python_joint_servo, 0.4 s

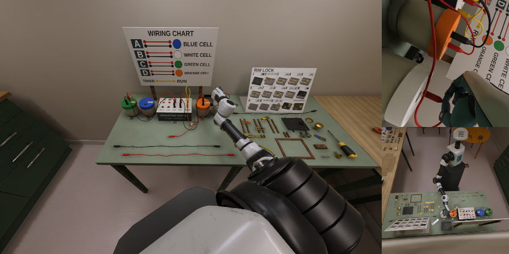R joints 8 37 80 -27 -26 -14, 539 -592 155, 37 -89 -26, 93 38 0, 0, tips 17 40 105, 20 48 106, 7 43 69, -10 40 62, -21 40 56. Torso joints 410. Base. Head -32 50. Camera 58 -45 658, 54 -34 -77, -54 -84 0
arm.servo_j([0.138, 0.649, 1.390, -0.472, -0.449, -0.248])
arm.gripper.move(0.000)
arm.move_thumb(0.017, 0.040, 0.105)
arm.move_index(0.020, 0.048, 0.106)
arm.move_middle(0.007, 0.043, 0.069)
arm.move_ring(-0.010, 0.040, 0.062)
arm.move_little(-0.021, 0.040, 0.056)
torso.move(0.410)
base.move(0.000, 0.000, 0.000)
head.move(-0.565, 0.871)

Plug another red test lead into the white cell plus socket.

arm.servo_j([0.137, 0.635, 1.344, -0.513, -0.418, -0.207])
arm.move_thumb(0.022, 0.066, 0.084)
arm.move_index(0.026, 0.025, 0.084)
arm.move_middle(0.007, 0.044, 0.065)
arm.move_ring(-0.010, 0.040, 0.058)
arm.move_little(-0.021, 0.041, 0.053)
